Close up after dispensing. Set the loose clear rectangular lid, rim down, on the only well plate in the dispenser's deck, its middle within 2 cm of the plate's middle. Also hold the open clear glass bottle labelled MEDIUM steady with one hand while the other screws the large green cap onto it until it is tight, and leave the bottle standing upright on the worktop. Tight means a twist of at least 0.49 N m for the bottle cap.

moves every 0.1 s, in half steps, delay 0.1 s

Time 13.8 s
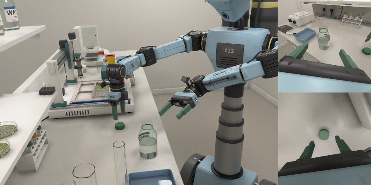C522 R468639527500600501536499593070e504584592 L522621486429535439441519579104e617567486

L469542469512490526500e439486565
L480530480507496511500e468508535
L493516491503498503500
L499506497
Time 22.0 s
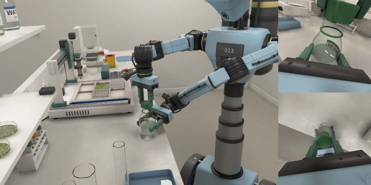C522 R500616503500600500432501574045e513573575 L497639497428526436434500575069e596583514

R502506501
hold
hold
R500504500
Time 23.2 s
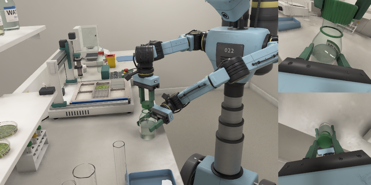C522 R501616503500600500433500574045e513573576 L497639497428526436434500575069e596583514

R497500501
hold
R496500499
R499500497
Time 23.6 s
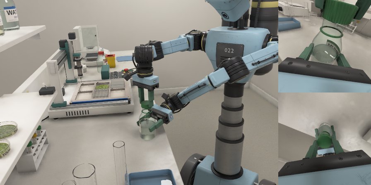C522 R500616503501600499433501574045e513573576 L497639497428526436434501575069e596583514

hold
R500502500
R502504501
hold
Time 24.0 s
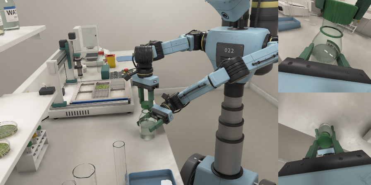C522 R500616503500600500432501574045e513573575 L497639497428526436434500575069e596583514

hold
L500500500
hold
R499502502
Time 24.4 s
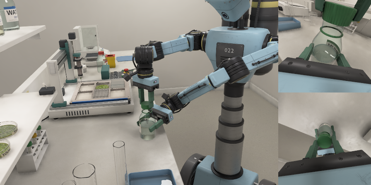C522 R500616503500600500433501574045e513573575 L497639497428526436434500575069e596583514

R500508500
R500514500
R500514500
R500512500500502500500
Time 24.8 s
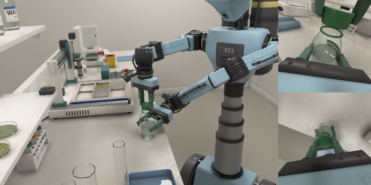C522 R500618503500600500433501574045e513574576 L497639497428526436434500575069e596583514

R500506500502518501500e501498503
R499504502502536501500
R497504501502556501500
R497504501502574501500
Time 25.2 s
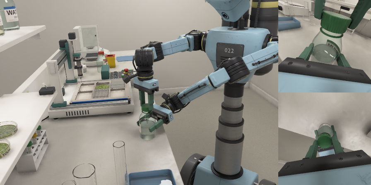C522 R500619503501600499443501582045e513574576 L497639497428526436434500575069e596583514

R499504502502590501500
R500504500503602499500
R499504502503606499500e502498494
R500502500503606499500
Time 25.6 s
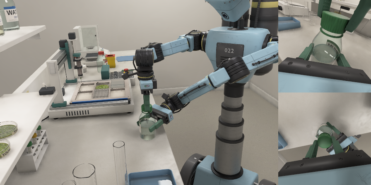C522 R500619503500600499503501600045e513576576 L497639497428527436434500575069e596583514

R499502502503606497500
R500502500501606496500
R502502501501606496500
R502502501501606496500
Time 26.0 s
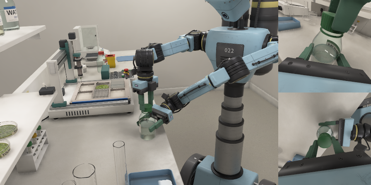C522 R500619503499600499574502568045e513576575 L497639497428527436434500575069e596583514

R502502501501606496500
R500502500500606496500e501500496
R500500500498606495500
R500500500498606495500
